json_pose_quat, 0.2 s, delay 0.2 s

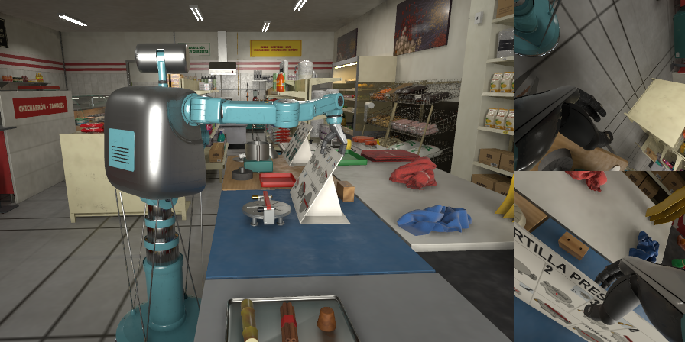R 486 -530 231, -28 42 -86, 50 -70 -51, 35, tips 15 20 124, 24 70 125, 6 70 125. L 347 179 191, 64 76 1, 21 -19 96, 29, tips 15 -25 124, 24 -69 125, 6 -69 126. Base. Camera -842 -1231 504, 75 62 -23, 63 -77 -1
{"right": {"position": [0.486, -0.530, 0.231], "rotation": [0.252, -0.920, -0.291, 0.075], "gripper": 0.035, "thumb": [0.015, 0.020, 0.124], "index": [0.024, 0.070, 0.125], "middle": [0.006, 0.070, 0.125]}, "left": {"position": [0.347, 0.179, 0.191], "rotation": [0.144, 0.335, 0.620, 0.695], "gripper": 0.029, "thumb": [0.015, -0.025, 0.124], "index": [0.024, -0.069, 0.125], "middle": [0.006, -0.069, 0.126]}, "base": [0.000, 0.000, 0.000]}

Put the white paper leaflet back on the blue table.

{"right": {"position": [0.489, -0.534, 0.238], "gripper": 0.037, "thumb": [0.015, 0.021, 0.125], "index": [0.024, 0.072, 0.125], "middle": [0.006, 0.072, 0.125]}, "left": {"gripper": 0.030}, "base": [0.000, 0.000, -0.001]}
